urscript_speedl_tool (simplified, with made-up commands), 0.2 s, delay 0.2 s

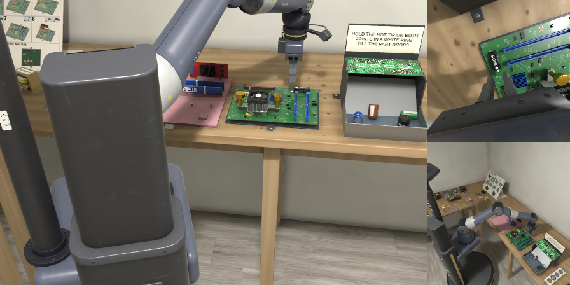R 208 607 1246, 0 100 0, -18 0 -98, 22. Base. Camera 1469, -2 55 83, 100 3 0

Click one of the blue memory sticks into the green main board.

speedl(in_tool([-0.278, 0.012, -0.001, 0.00, 0.00, 0.00]), a=5)
rq_move(223)
set_base([0.000, 0.000, 0.00])
